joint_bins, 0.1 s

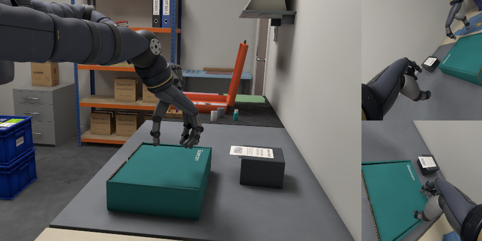R joints 83 31 -92 87 75 -56 25, 596 -63 147, -13 -4 -99, 80 59 -13, 55, tips 15 11 124, 21 82 126, 4 82 125, -13 83 122, -27 84 110. L joints 107 76 -127 113 71 -8 15, 546 275 191, 35 -24 -91, -75 51 -42, 40, tips 15 -9 124, 15 -85 125, 6 -43 75, -10 -40 66, -22 -39 60. Torso joints 719. Base. Camera 708 -821 386, -12 96 -24, 99 13 3

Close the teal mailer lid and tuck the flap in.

128 113 128 109 126 118 147 146 128 128 128 128 128 128 128 128 128 128 128 128 128 128 128 128 128 128 128 129 128 127 65 128 126 128 128 131 128 128 128 128 128 128 128 128 128 128 128 128 128 128
